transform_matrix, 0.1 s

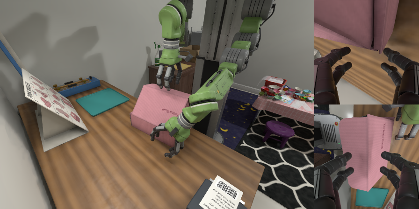R 540 20 1028, 0 0 -100, 100 8 0, 59, tips 19 -38 146, 18 38 146, -18 37 146, -18 -37 146. L 693 102 835, 22 -45 -86, 3 89 -46, 66, tips 19 41 146, 18 -41 147, -18 -41 146, -18 41 146. Base. Camera 1019 344 1287, -65 -54 -54, -63 77 -1
right matrix: -0.075 0.997 0.001 0.540 0.997 0.075 0.002 0.020 0.002 0.001 -1.000 1.028; gripper: 0.059; thumb: 0.019 -0.038 0.146; index: 0.018 0.038 0.146; middle: -0.018 0.037 0.146; ring: -0.018 -0.037 0.146
left matrix: -0.975 0.027 0.222 0.693 -0.079 0.888 -0.453 0.102 -0.210 -0.459 -0.863 0.835; gripper: 0.066; thumb: 0.019 0.041 0.146; index: 0.018 -0.041 0.147; middle: -0.018 -0.041 0.146; ring: -0.018 0.041 0.146
base: 0.000 0.000 0.000

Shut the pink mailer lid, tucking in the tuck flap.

right matrix: -0.027 1.000 -0.003 0.536 1.000 0.027 -0.003 0.039 -0.003 -0.003 -1.000 1.022; gripper: 0.060; middle: -0.018 0.038 0.146; ring: -0.018 -0.038 0.146
left matrix: -0.975 0.027 0.222 0.694 -0.079 0.888 -0.454 0.102 -0.209 -0.460 -0.863 0.834; gripper: 0.067; thumb: 0.019 0.041 0.147; ring: -0.018 0.040 0.147
